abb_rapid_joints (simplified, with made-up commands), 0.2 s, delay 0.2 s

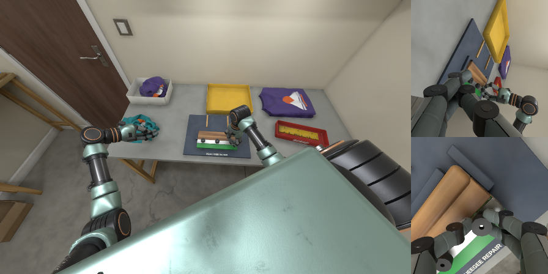R joints 1 21 101 21 -101 168, 423 -345 856, 0 0 -100, -96 -28 0, 14, tips 0 -16 144, 12 13 145, -12 17 146. L joints 22 0 84 58 -88 110, 573 35 1008, 18 -85 -50, 10 -49 87, 0, tips 0 -27 140, 12 -19 155, -12 -17 153. Torso joints 806. Base. Camera 117 -31 1554, 48 -22 -85, -42 -91 0
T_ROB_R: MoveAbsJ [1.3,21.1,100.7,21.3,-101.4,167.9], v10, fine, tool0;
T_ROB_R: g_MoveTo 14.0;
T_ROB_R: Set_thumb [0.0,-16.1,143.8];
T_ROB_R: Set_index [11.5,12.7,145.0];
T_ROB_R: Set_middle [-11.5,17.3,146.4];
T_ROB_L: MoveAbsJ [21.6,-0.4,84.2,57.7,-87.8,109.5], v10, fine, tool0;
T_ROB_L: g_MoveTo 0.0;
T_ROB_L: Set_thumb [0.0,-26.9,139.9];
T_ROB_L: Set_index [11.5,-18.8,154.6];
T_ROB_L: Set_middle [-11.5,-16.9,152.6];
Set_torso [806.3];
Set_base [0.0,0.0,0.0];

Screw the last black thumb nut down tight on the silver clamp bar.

T_ROB_R: MoveAbsJ [1.2,21.0,101.0,21.3,-101.6,168.4], v10, fine, tool0;
T_ROB_R: g_MoveTo 17.1;
T_ROB_R: Set_thumb [0.0,-18.3,144.2];
T_ROB_R: Set_index [11.5,15.0,145.4];
T_ROB_R: Set_middle [-11.5,19.4,146.8];
T_ROB_L: MoveAbsJ [21.6,-0.3,84.2,57.8,-87.8,109.5], v10, fine, tool0;
T_ROB_L: Set_thumb [0.0,-32.7,135.0];
T_ROB_L: Set_index [11.5,-13.8,152.7];
T_ROB_L: Set_middle [-11.5,-14.0,152.9];
Set_base [0.0,0.1,0.0];
